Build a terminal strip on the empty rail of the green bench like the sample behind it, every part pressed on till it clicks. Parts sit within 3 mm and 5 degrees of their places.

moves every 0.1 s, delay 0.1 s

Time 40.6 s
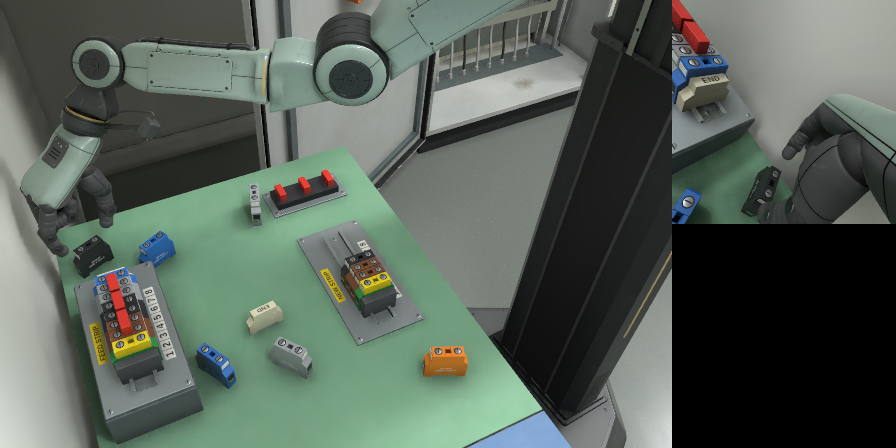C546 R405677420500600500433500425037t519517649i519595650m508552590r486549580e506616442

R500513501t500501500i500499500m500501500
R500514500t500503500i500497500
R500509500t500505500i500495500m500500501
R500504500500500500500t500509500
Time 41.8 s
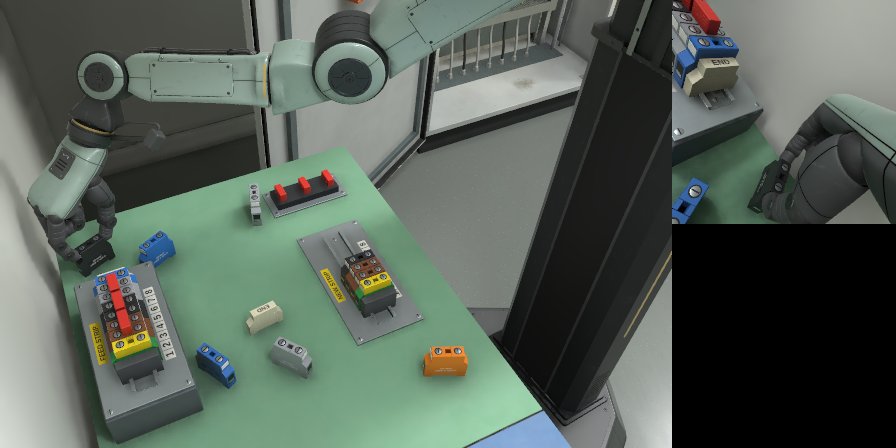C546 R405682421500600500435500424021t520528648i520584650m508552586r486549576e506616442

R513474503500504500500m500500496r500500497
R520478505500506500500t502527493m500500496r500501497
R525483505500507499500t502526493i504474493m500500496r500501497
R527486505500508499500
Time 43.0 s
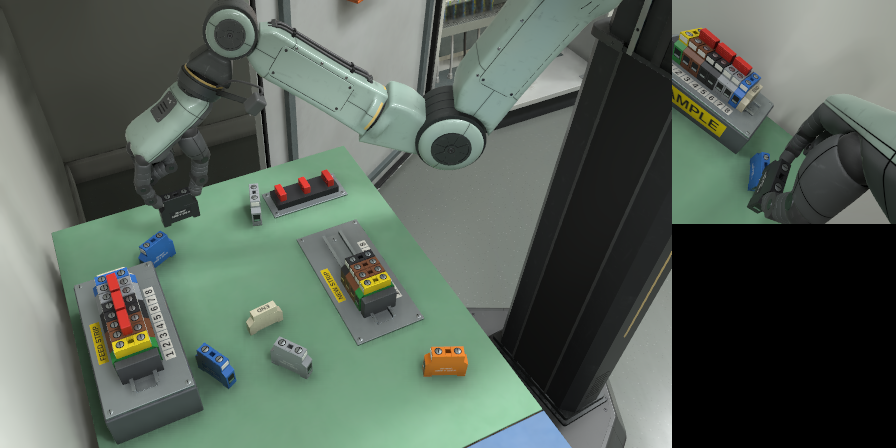C546 R446664429499600500409499459023t520527648i520584650m508554576r486551567e551648440

R551503511500515499500i503478494
R548504511500514499500
R542504509500512499500t502524494i503477494
R531504507501509499500
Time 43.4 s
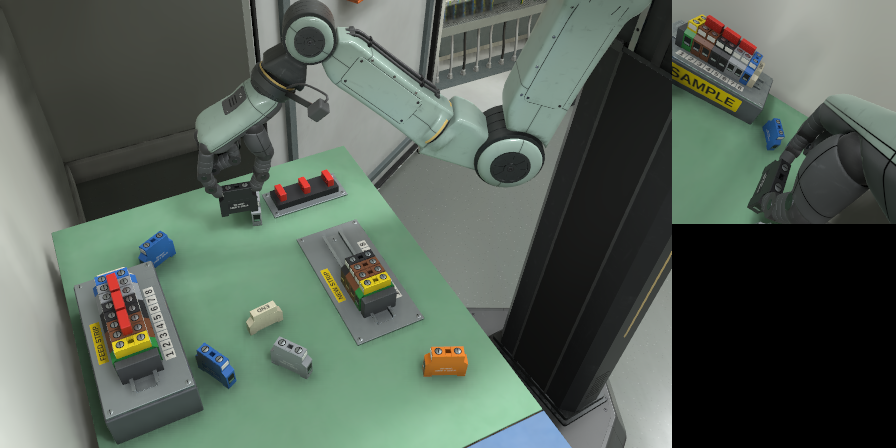C546 R468665434498600500402498480022t520527648i520584650m508554576r486551567e572653438

R519503505501506498500
R509502502500503498500
R502502500500501499500i503478494
R500501500
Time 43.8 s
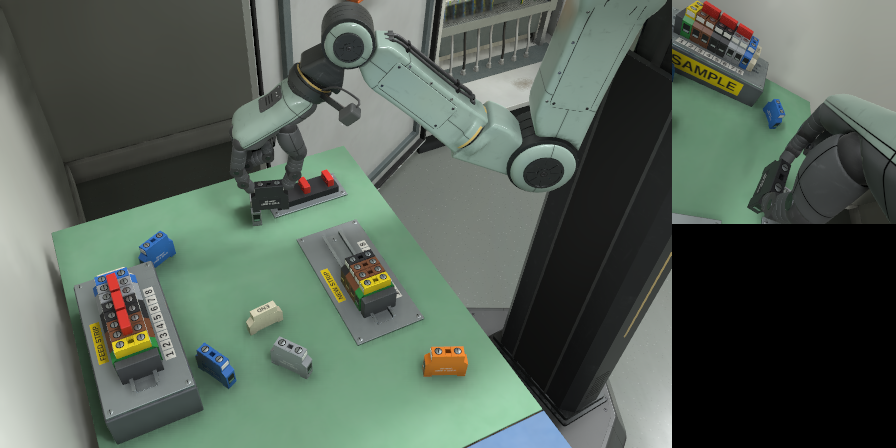C546 R475666435500600500401500487022t520527648i520584650m508554576r486551567e577654438

hold
hold
B496500506
B488500518
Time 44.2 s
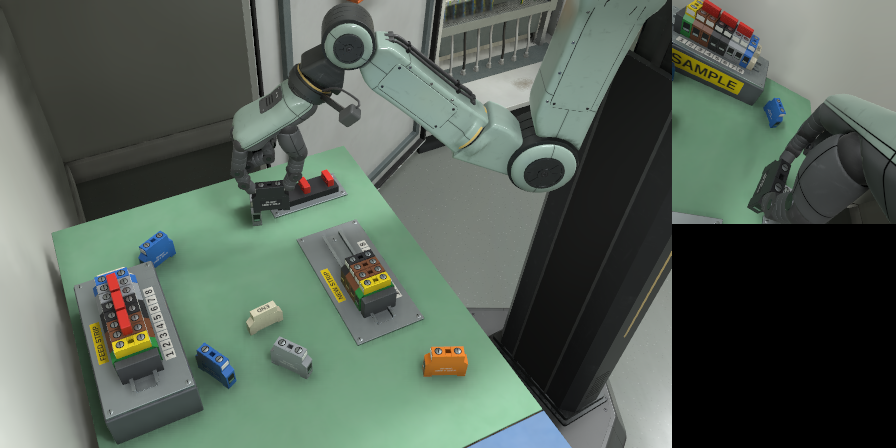C546 R475666435500600500401500487022t520527648i520584650m508554576r486551567e577654438

B478499532
R503498500 B470499543
B465498550
R501499500 B462498554
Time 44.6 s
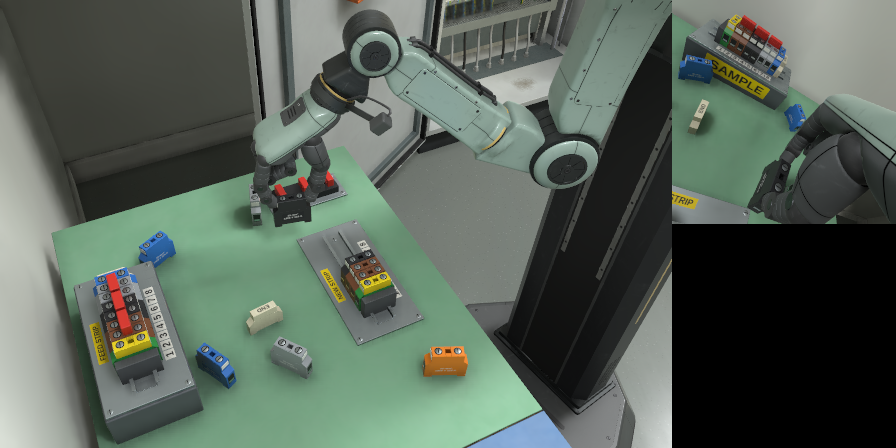C546 R486666427500600500403500477022t520527648i520584650m508554576r486551567e586654440

B463498552
B466499547
B473499539
B481499528
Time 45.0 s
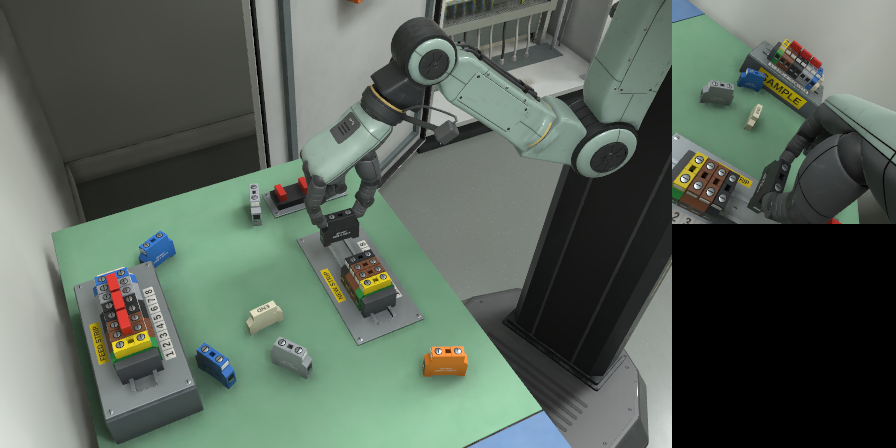C546 R504666418500600500407500462022t520527648i520584650m508554576r486551567e600654446

B491500514
R498501500
hold
hold
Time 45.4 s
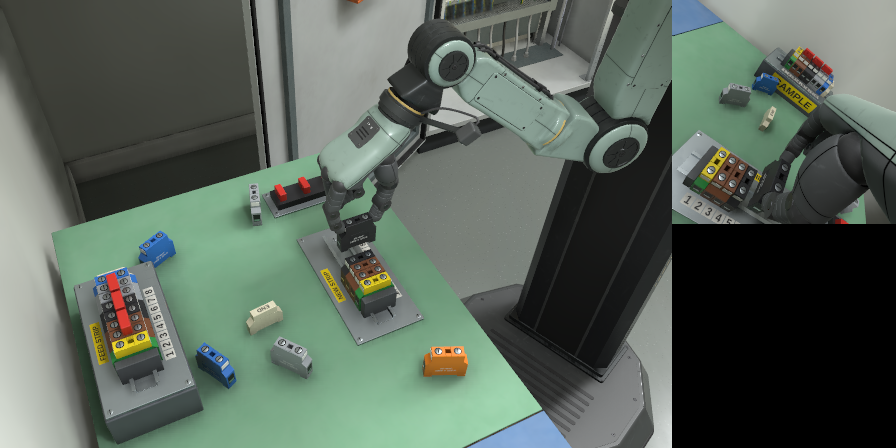C546 R508666416500600500409500459022t520527648i520584650m508554576r486551567e605654448

hold
hold
hold
hold
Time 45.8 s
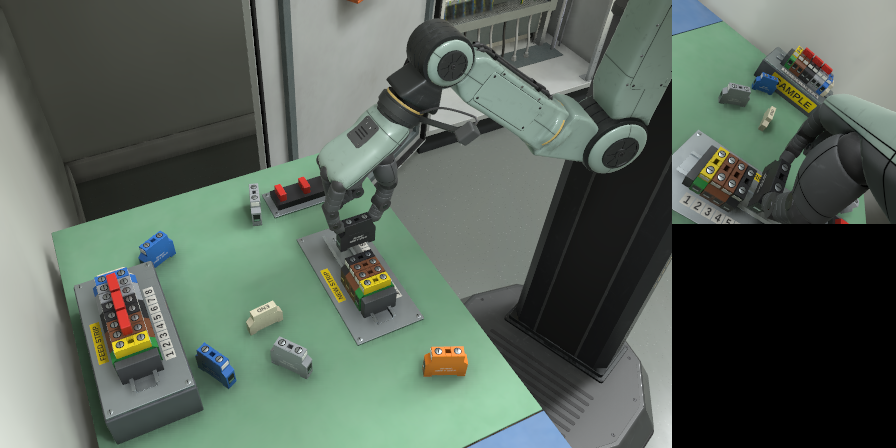C546 R508666416500600500409500459022t520527648i520584650m508554576r486551567e605654448

R496513497502500497500
R494525495503500494500
R495528496503500494500
R497525497502500496500
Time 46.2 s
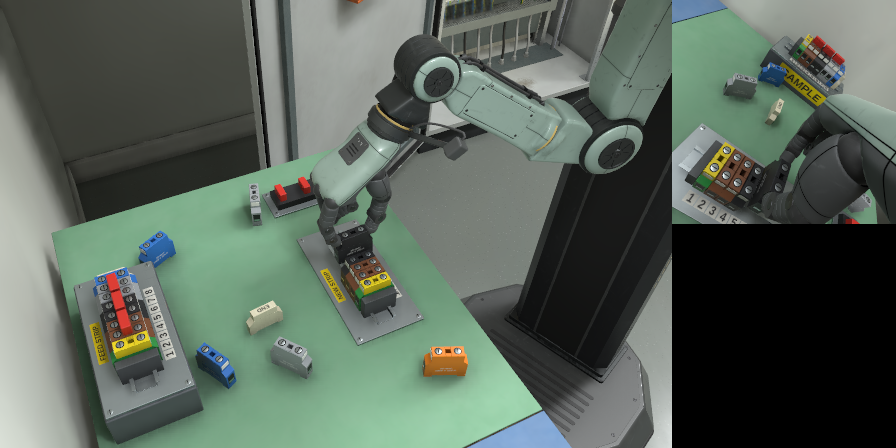C546 R507673415506600503409507459022t520527648i520584650m508554576r486551567e603654448

R499517499501500498500
R500510500
R502504501
R504501501499500501500
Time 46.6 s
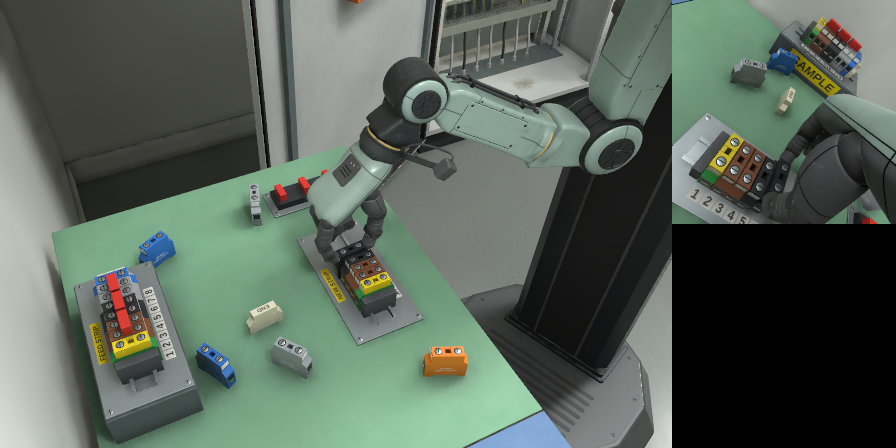C546 R506680414509599505409510459022t520527648i520584650m508554576r486551567e603654448

R504501501498500504500
R505502502497500506500
R504504502497500506500
R503506501498500505500
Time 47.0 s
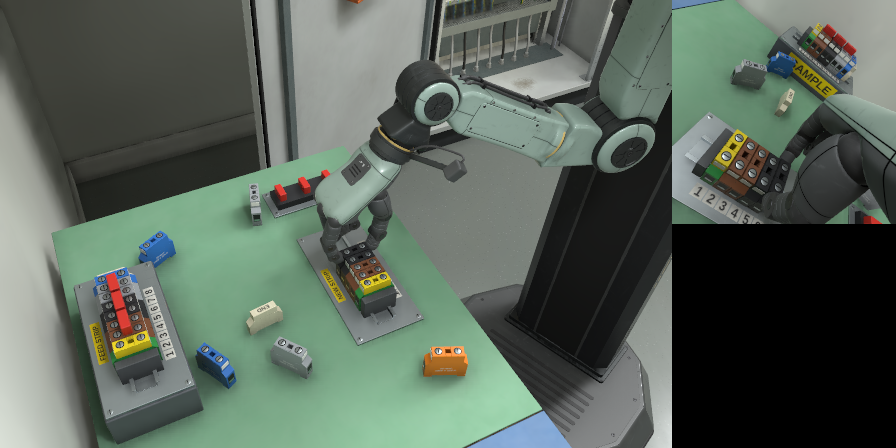C546 R508681415502600501409502459022t520528648i520584650m508554576r486552567e611654450

R502511500
R500515500
R500517500t502525493i504475493
Rt502528492i504472492
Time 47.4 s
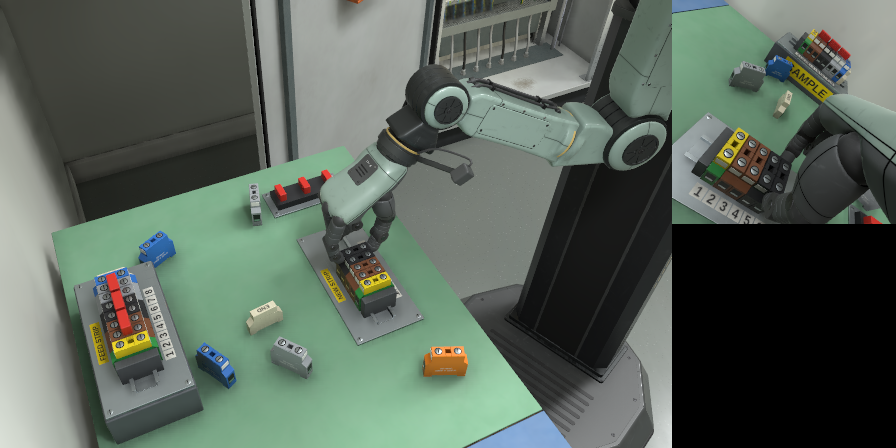C546 R508682415498600500409498459022t520527648i520584649m508554576r486552567e613654450

R500510500t503532491i505470491
R501503500t503535489i505467489
R501499500i506467489
R500496500t503534490i505468489
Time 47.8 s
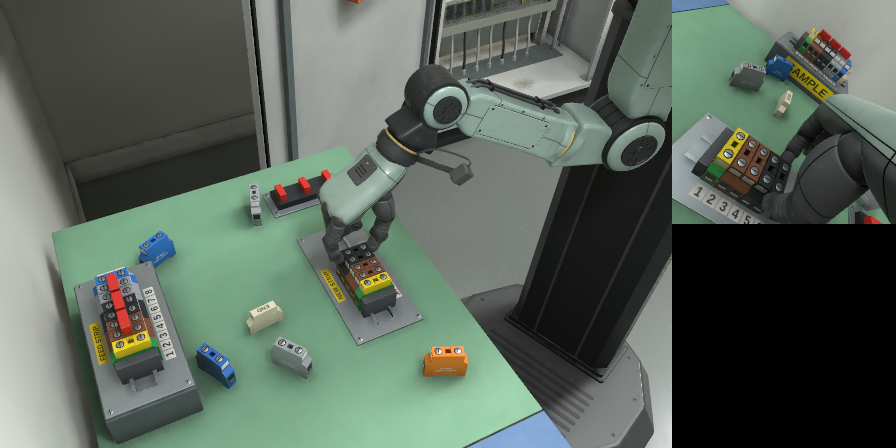C546 R508682415499600500409499459022t519527648i520583649m508554576r486552567e613654450

R501496500500500500500t503532491i505470491
R501496500t502529492i504473492
Rt502524494i504476494
Rt502519495i503480495
